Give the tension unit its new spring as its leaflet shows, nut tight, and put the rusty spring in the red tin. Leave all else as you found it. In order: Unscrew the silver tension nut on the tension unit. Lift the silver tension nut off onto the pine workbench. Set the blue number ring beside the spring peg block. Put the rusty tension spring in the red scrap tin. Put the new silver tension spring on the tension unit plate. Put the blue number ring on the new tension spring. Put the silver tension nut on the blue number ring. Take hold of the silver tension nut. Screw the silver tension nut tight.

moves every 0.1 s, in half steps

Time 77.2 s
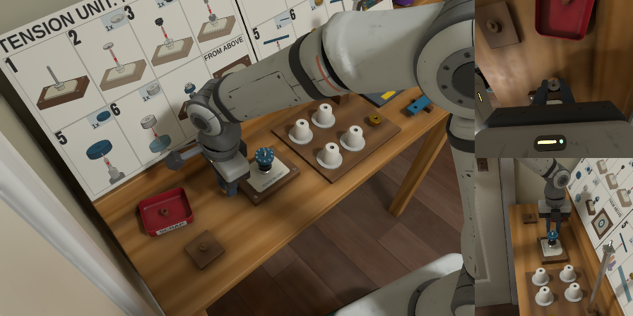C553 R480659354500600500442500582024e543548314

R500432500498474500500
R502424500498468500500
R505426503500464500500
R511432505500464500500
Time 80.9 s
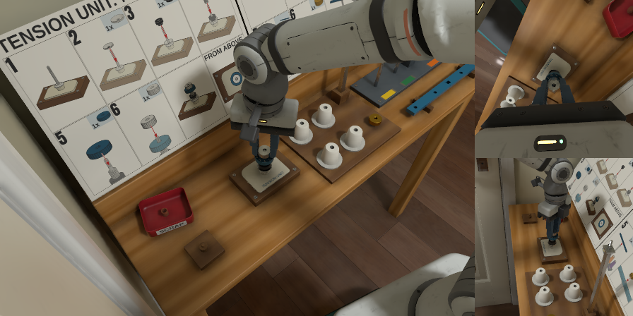C553 R499644363500600500402500520024e560541309

R500502500500546500504
R500502500500592500500
R500502500500614500500
R500502500500616498500
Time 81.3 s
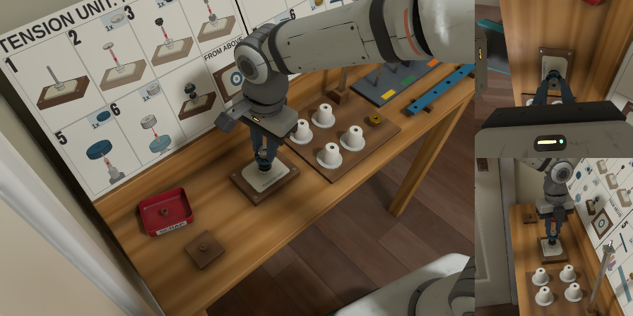C553 R499644363500600500432500573024e560541309

R500502500500616498500
R500502500502616499500
R500502500502616500500
R500502500500616500500
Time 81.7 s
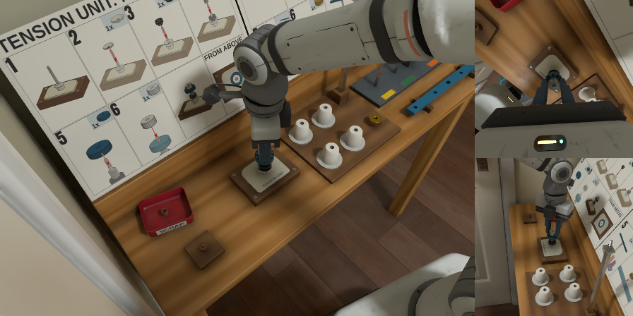C553 R499644363500600500508500600024e560541309

R500502500500616500500
R500502500500618500500
R500502500500618500500
R500502500500616500500
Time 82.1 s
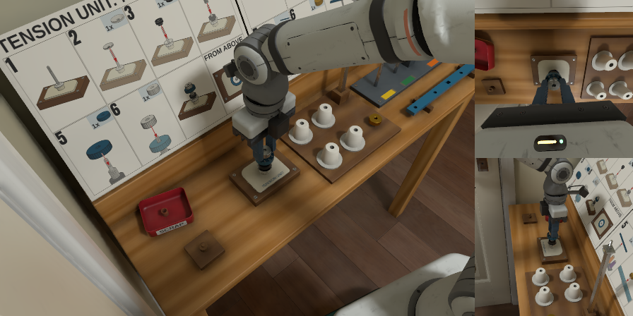C553 R499644363500600500580500560024e560541309

R500502500500616500500
R500502500500616498500
R500502500500616498500
R500502500500616498500
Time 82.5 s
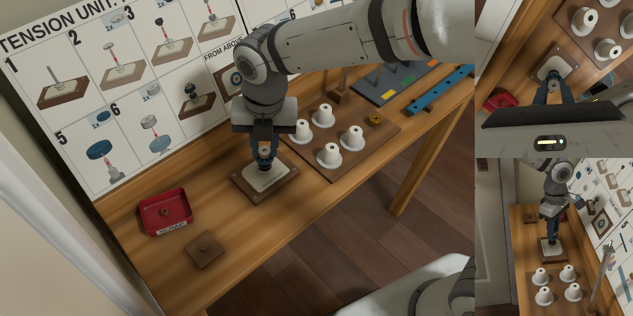C553 R499644363500600500598500482024e560541310

R500502500502616500500
R500502500502616500500
R500502500500616500500
R500502500500616500500
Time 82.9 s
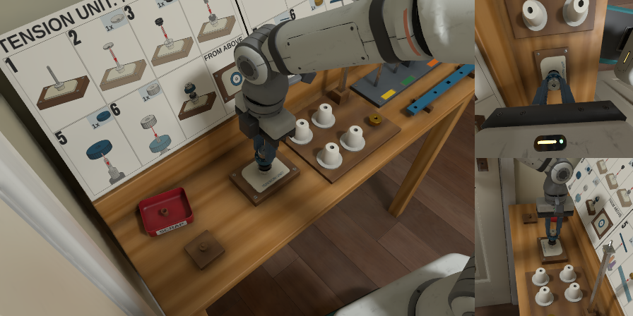C553 R499644363500600500553500415024e560541310

R500502500500616498500
R500502500500616498500
R500502500502616500500
R500502500502608500500
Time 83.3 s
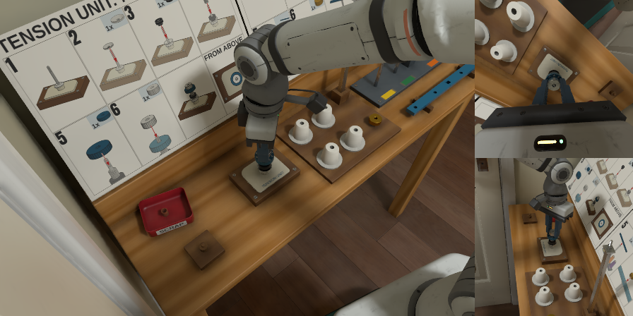C553 R499645363500600500473500404024e560541310

R500502500500570500500
R500502500500528500500
hold
hold
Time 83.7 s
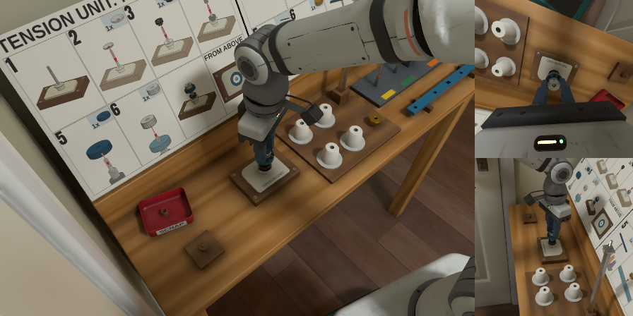C553 R499645363500600500453500412024e560541309

R500502500500488500510
R500502500500470500507
R500502500500436500500
R500502500500404500500
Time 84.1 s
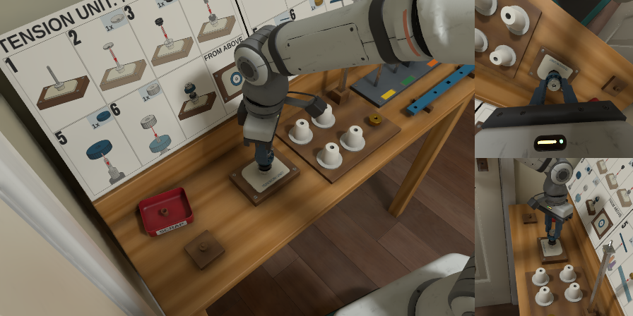C553 R499645363500600500482500402031e560541310

R500500500500390500500
R500498500500386500500
R500498500498386500500
R500498500498386500500
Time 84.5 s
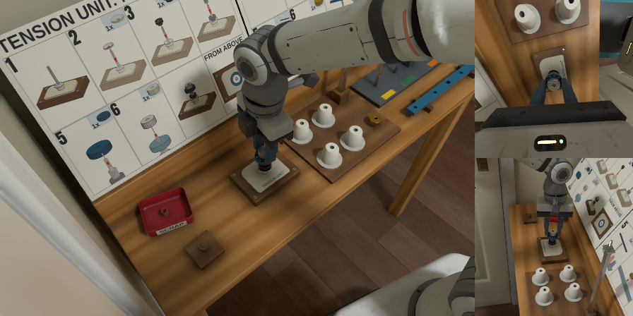C553 R499645363500600500560500420031e560541310

R500500500500388500500
R500500500500388502500
R500500500498386501500
R500500502498386500500
